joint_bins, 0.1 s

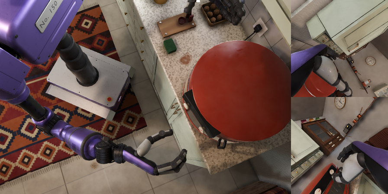R joints 12 14 6 114 53 -30 51, 849 -318 252, 57 82 3, 80 -56 21, 78, tips 26 30 218, 37 134 219, 7 134 219, -22 135 213, -48 139 191. L joints 120 65 -117 126 -22 -25 -148, 775 186 510, 28 -96 8, -96 -29 -1, 168, tips 26 18 216, 37 -182 218, 7 -183 219, -22 -184 213, -49 -181 180. Torso joints 452. Camera 736 -404 1212, -9 23 -97, 92 39 1

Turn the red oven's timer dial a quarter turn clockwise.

131 127 123 125 118 128 137 118 128 128 128 128 128 128 128 128 128 128 128 128 128 128 128 128 128 128 128 128 128 128 255 128 128 128 128 128 128 128 128 128 128 128 128 128 128 128 128
